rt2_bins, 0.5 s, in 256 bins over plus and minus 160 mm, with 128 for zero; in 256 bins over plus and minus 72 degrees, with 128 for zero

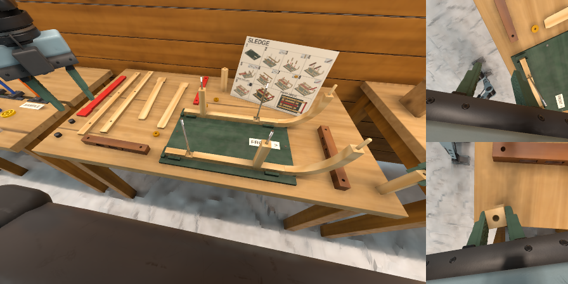R 480 -550 121, -9 36 -93, 97 25 0, 28. L 420 384 310, 0 0 -100, 77 -64 0, 52. Base. Head 10 52. Camera 198 13 513, 60 11 -79, 18 -98 0

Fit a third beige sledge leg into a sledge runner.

0 127 141 173 128 128 126 254 128 128 128 128 128 128 135 128 128 128 128 128
